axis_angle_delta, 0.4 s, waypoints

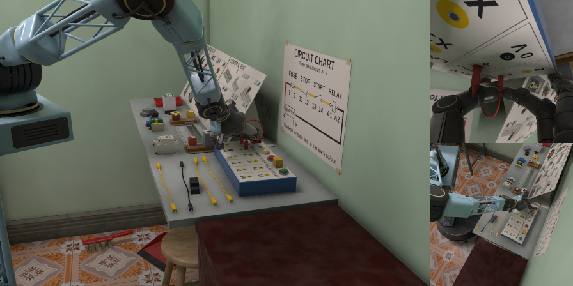R 730 -153 78, 72 31 -62, -40 92 -1, 3, tips 0 -16 159, 30 95 176, 0 10 161, -30 95 176. Camera -226 -1225 565, 58 74 -34, 79 -62 0

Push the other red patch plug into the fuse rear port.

position: 0.0 0.0 -0.1; rotation: 0.86 -0.20 -0.48 0.1; gripper: 0.0; thumb: 0.0 1.6 -1.0; index: 0.0 -0.1 0.0; middle: 0.0 -2.5 -1.7; ring: 0.0 -0.1 0.0
